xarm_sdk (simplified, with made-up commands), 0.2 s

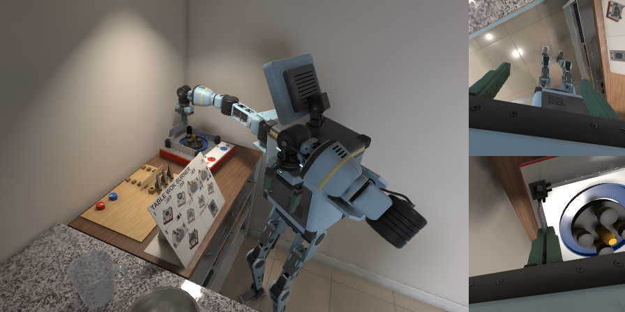R 184 -850 1050, 0 0 -100, -49 87 0, 2. L 326 166 1287, 0 0 -100, 0 -100 0, 110. Base. Camera 834 578 1825, -51 -67 -54, -83 55 10
right.set_servo_cartesian([183.6, -850.1, 1050.2, -179.9, -0.2, -150.6])
right.set_gripper_position(19)
left.set_servo_cartesian([326.1, 165.8, 1286.8, 179.9, 0.1, 0.0])
left.set_gripper_position(850)
base.move(0.0, 0.0, 0.0)

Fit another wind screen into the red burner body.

right.set_servo_cartesian([183.7, -850.6, 1047.7, -179.8, 0.3, -150.6])
right.set_gripper_position(0)
left.set_servo_cartesian([326.1, 165.8, 1286.7, 179.9, 0.1, 0.0])
base.move(0.1, 0.1, 0.0)
